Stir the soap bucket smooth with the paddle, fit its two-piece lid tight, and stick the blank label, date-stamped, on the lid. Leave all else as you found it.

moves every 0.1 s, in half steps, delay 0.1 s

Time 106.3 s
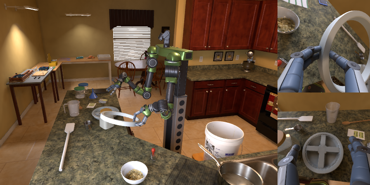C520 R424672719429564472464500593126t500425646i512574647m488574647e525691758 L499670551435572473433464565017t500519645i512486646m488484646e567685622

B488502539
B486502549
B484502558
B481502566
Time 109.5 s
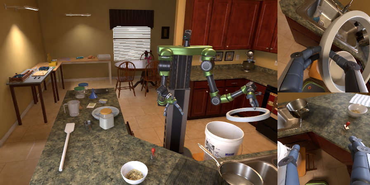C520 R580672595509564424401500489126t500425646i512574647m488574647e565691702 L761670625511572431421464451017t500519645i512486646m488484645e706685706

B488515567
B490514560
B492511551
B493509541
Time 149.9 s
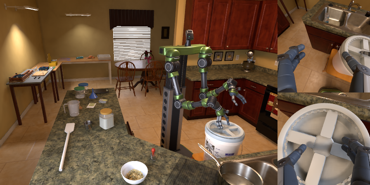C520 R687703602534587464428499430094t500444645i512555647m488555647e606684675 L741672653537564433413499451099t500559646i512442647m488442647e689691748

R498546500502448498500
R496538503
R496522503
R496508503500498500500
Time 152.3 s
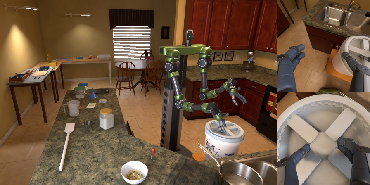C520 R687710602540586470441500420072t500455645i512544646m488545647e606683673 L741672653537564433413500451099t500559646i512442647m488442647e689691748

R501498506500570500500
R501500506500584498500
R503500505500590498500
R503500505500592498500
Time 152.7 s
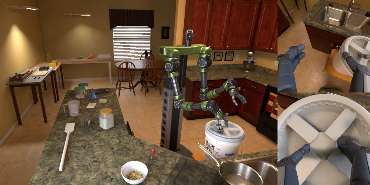C520 R688710603527587458416500445072t500455645i512544646m488545647e605686679 L741672654537564433413499451099t500559646i512442647m488442647e689691748

R505500505500590498500
R505498503500584498500
R503498504500574498500
R502498502500560498500
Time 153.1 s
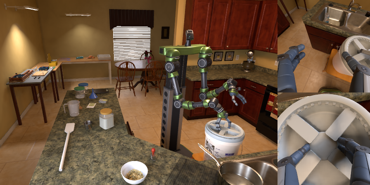C520 R688710603504587450400500491072t500455645i512544646m488545647e606687684 L741672654537564433413499451099t500559646i512442647m488442647e689691748

R502498502500546498500
R500498502500534498500
R500498502500530498500
R500498502500528498500
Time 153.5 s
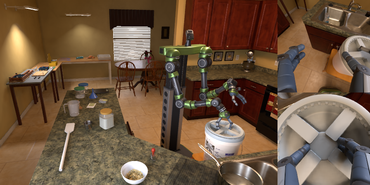C520 R688710603491587451402500518072t500455645i512544646m488545647e610686684 L741672653537564433413499451099t500559646i512442647m488442647e689691748

R500498502500528498500
R500498500500528498500
R500498500500528498500
R500498500500528498500
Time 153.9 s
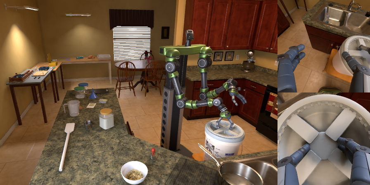C520 R688710603484586452405500531072t500455645i512543646m488546647e612685684 L741672653537564433413499451099t500559646i512442647m488442647e689691748

R500498500500528498500
R500498500500524498500
R498498500500520498500
R498498502500514498500
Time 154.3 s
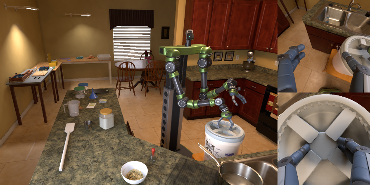C520 R688710603479586454409500541072t500455645i512544646m488546647e615684683 L741672653537564433413499451099t500559646i512442647m488442647e689691748

R498498502500514498500
R498498502502514498500m500470495
R498498502502514498500
R498498502500500500500t500531494i500474496m500471495
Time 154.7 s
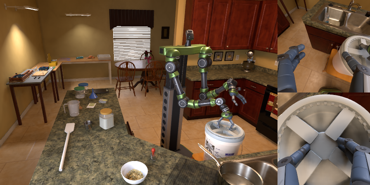C520 R689710603477586455410499544071t500456645i512542646m488547647e616683683 L741672653537564433413500451099t500559646i512442647m488442647e689691748

hold
Rm500470495
hold
hold
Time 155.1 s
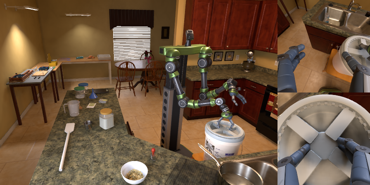C520 R689710603478586455410499543071t500456645i512543646m488546647e616683683 L741672653537564433413499451099t500559646i512442647m488442647e689691748

Rt500524497i500480498m500477497 Lt500496500i500504500m500503500
Rt500508500i500493500m500492500 Lt500488500i500511500m500511500
Rt500499500i500501500m500501500 Li500511500
Rt500498500i500502500m500502500 Lt500497500i500503500m500502500
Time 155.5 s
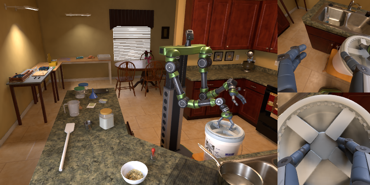C520 R689710603478586455410499543073t500455645i512543646m488547647e616683683 L741672653537564433413500451086t500552646i512449647m488448647e689691748

Rt500497500i500503500m500503500 Lt500486499i500511500m500510500
Rt500496500i500504500m500504500 Lt500497500i500502500m500502500
Rt500489500i500512500m500511499 Lt500486499i500511500m500511500
Rt500491500i500510500m500511499 Lt500505500i500498500m500499500
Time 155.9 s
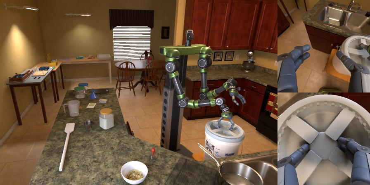C520 R689710603477586455410499544081t500451645i512547646m488551647e616683683 L741672653537564433413499451070t500543645i512456647m488455647e689691748

Rt500495500m500507499 Li500497500
Ri500502500m500499500
Rm500496500
Rm500496500
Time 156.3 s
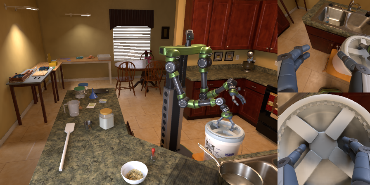C520 R689710603477586455410499544096t500444645i512555647m488558647e616683683 L741672653537564433413499451075t500547645i512455647m488455647e689691748

R496496501
R496478501
R494454501500498500500 L496498503
R484424499496492499500
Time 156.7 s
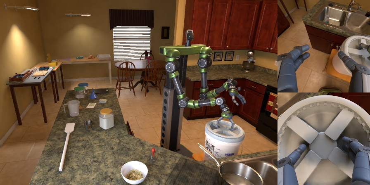C520 R688708603477586455410499544094t500444645i512555647m488556646e616683683 L741672653537564433413499451075t500547645i512454647m488455647e689691748

R465402499492482500500 L495498503
R434392497487466499500
R403390496482450500500 L495498503
R378396495477438499500 L495498503
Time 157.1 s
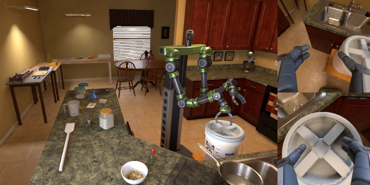C520 R683694603483584449406502533094t500444645i512555647m488556646e614684683 L741672654537564433413499451075t500547645i512454647m488455647e689691749

R364404494473430499500
R355416491471426500500 L495498503
R353428490469424498500
R361446490469426498500 L496498503
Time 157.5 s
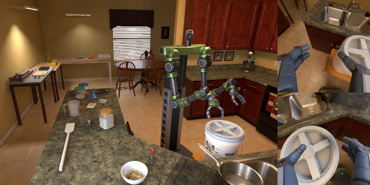C520 R662679601506576436400504495094t500444645i512555647m488556646e599689688 L740672654537564433413499451075t500547645i512454647m488455647e689691749

R374462494473432497500
R399476495477444499500 L496498503502500500500
R424484497482458500500
R453492500488474500500
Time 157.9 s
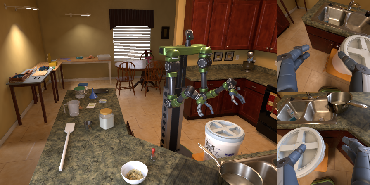C520 R643673599531567432408502460094t500444645i512555647m488556646e588691693 L740672654537564433413500451075t500547645i512454647m488455647e689691749

hold
hold
hold
hold
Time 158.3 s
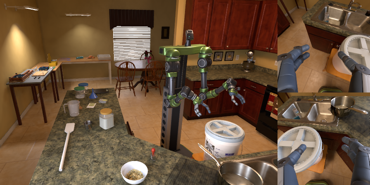C520 R639672599537564432412500452094t500444645i512555647m488556646e587691694 L740672654537565433413500451075t500547645i512454647m488455647e689691749

R498498500
hold
B500500498
B501500492
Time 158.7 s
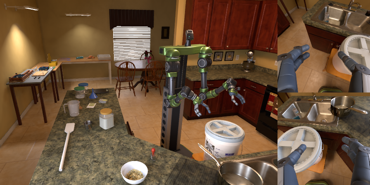C520 R639672599537564432412500452094t500444645i512555647m488556646e587691693 L740672654537565433413500451075t500547645i512454647m488455647e689691749

B502499482
B503498472
B504498463
L496498501 B504498455
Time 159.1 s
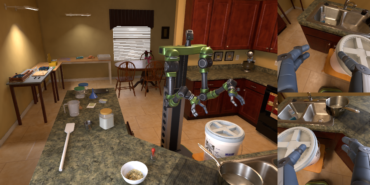C520 R630672598532564430409500458094t500444645i512555647m488556646e584691694 L734672646533565431410500457075t500547645i512454647m488455647e689691745

B505497446
B506496439
B507496433
B507496428
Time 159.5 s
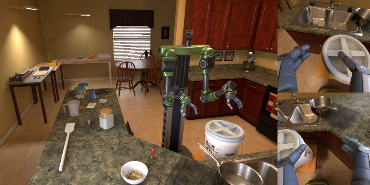C520 R605672596521564426404500473094t500444645i512555647m488556646e576691698 L716672627521565427404500472075t500547645i512454647m488455647e688691732

B507496423
B507495419
B508495417
B508495416
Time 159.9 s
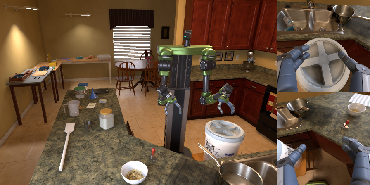C520 R566672601501564423400500499094t500444645i512555647m488556646e563691709 L681672603502565424400500498075t500547645i512454647m488455647e680691710

B508495416
B508495417
B508496420
B507496424
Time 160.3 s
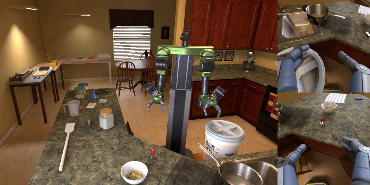C520 R535672613485564425402500520094t500444645i512555647m488556646e557691718 L648672590485565425402500519075t500547645i512454647m488455647e672691697

B507496428
B506496433
B506496440
B505497447
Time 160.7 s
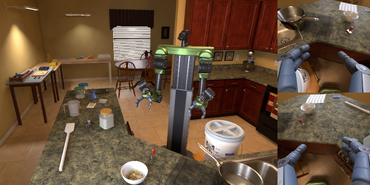C520 R509672631469564430408500540094t500444645i512555647m488556646e552691729 L615672585470565430408500539075t500547645i512454647m488455647e659691685

B504498455
B503498464
B503498474
B502499483
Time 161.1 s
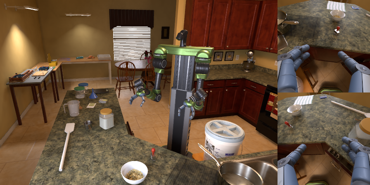C520 R495672644461564434414500551094t500444645i512555647m488556646e550691737 L594672586462565434413500550075t500547645i512454647m488455647e650691678

B501500491
B503501490
B507502478
B513502460
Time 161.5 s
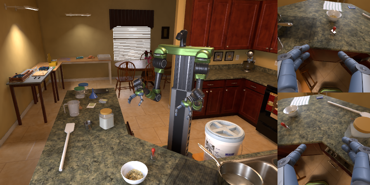C520 R492672648458564435416500554094t500444645i512555647m488556646e549691738 L589672586459564435415500553075t500547645i512454647m488455647e647691676

B518503445
B521503436
B522504433
B521503435
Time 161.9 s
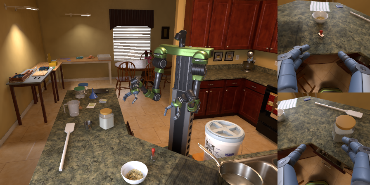C520 R476672662448564443426500567094t500444645i512555647m488556646e548691742 L561672585449565443425500566076t500547645i512454647m488455647e636691666

B519503442
B514502454
B509502470
hold
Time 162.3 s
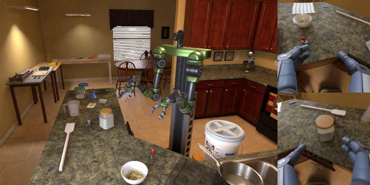C520 R463672677440564452437500578094t500444645i512555647m488556646e547691746 L536672588441565452436500577076t500547645i512454647m488455647e621691656

hold
hold
hold
hold
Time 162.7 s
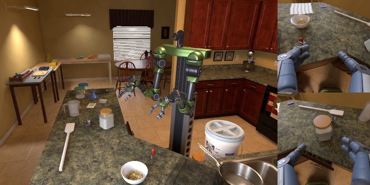C520 R463672679440564452438500579094t500444645i512555647m488556646e547691746 L535672589441565452437500578076t500547645i512454647m488455647e619691655

hold
hold
hold
hold
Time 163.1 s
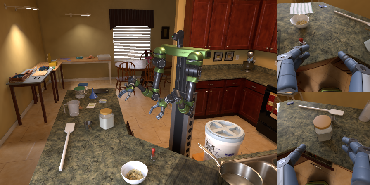C520 R463672679440564452438500579094t500444645i512555647m488556646e547691746 L534672588441565452437500578076t500547645i512454647m488455647e619691655

L491516488500502500500
L481534469500506500500
L472558436500514500500
L475574409500522500500
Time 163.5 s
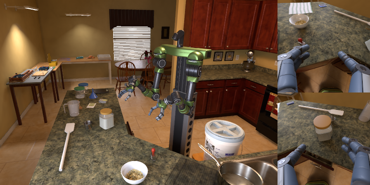C520 R463672679440564452438500579094t500444645i512555647m488556646e547691746 L533675586440565453439500579076t500547645i512454647m488455647e618691654

L487582378500530498500
L503582358502536498500
L519576345502540498500
L530568341502542498500
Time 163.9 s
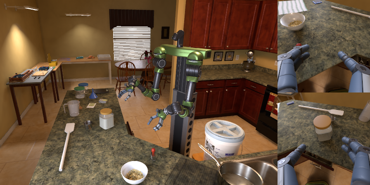C520 R463672679440564452438500579094t500444645i512555647m488556646e547691746 L530688567434566464453500588076t500547645i512454647m488455647e614688643

L538560347502540498500
L538550361500536498500
L534538391500528498500
L526526421500520498500
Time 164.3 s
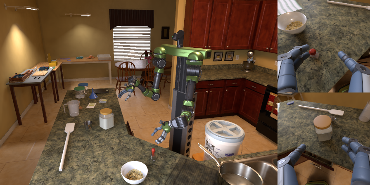C520 R463672678440564452438500579094t500444645i512555647m488556646e547691746 L535698543428566480473500596076t500547645i512454647m488455647e609678620

L519514453500512498500
L510506478
hold
L502500500
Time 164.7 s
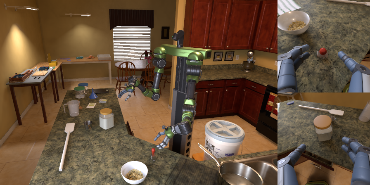C520 R463672678440564452438500579094t500444645i512555647m488556646e547691746 L537701535427567485480500598076t500547645i512454647m488455647e608671608

hold
hold
L492518500500502500500
L481538498500504500500
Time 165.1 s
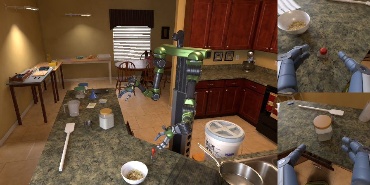C520 R463672678440564453438500579094t500444645i512555647m488556646e547691746 L537701534427567485480500598076t500547645i512454647m488455647e608670608

L471562496502506500500
L468574494502506500500
L475572497
L485562499
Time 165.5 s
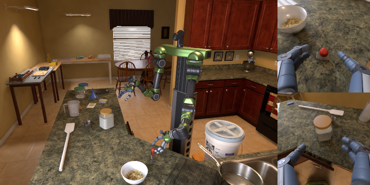C520 R463672678440564453438500579094t500444645i512555647m488556646e547691746 L533711533427567488483499599076t500547645i512454647m488455647e606667605

L496550501
L501544504
L503542504
L501540504
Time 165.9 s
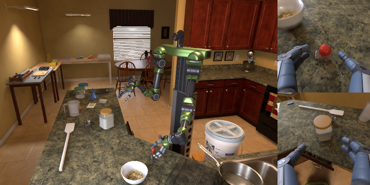C520 R463672678440564452438500579094t500444645i512555647m488556646e547691746 L532720533426567488484499599076t500547645i512454647m488455647e604664602

L500540502
L500536502
L501526504
hold
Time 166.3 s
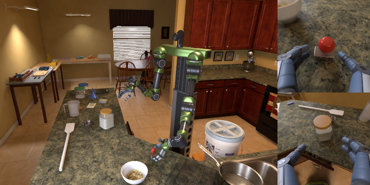C520 R463672678440564453438500579094t500444645i512555647m488556646e547691746 L532726533427567488484499599076t500547645i512454647m488455647e603662600

hold
hold
hold
hold
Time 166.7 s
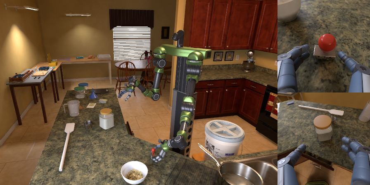C520 R463672678440564452438500579094t500444645i512555647m488556646e547691746 L532727533427567488483499599076t500547645i512454647m488455647e603661599

hold
L501496504
hold
hold
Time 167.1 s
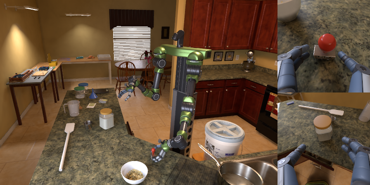C520 R463672678440564453438500579094t500444645i512555647m488556646e547691746 L532727533427567488483499599076t500547645i512454647m488455647e603661599

hold
Lt500496500i500504500m500503500
Lt500495500m500504500
Lt500495500i500505500m500504500
